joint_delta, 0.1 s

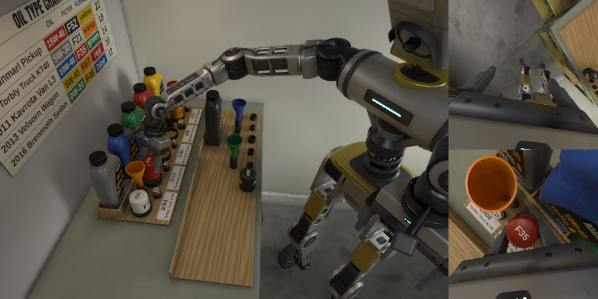R joints 66 55 -79 59 -89 56 -23, 567 -432 89, 32 13 -94, 39 -92 1, 55. L joints 108 59 -82 124 -69 104 -112, 333 216 354, 0 0 -100, 0 -100 0, 110. Torso joints 479. Base. Camera 690 278 812, -36 -62 -69, -86 50 0

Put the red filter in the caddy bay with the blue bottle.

R501500501500501501500490 L500501500501500500500500 B500500500
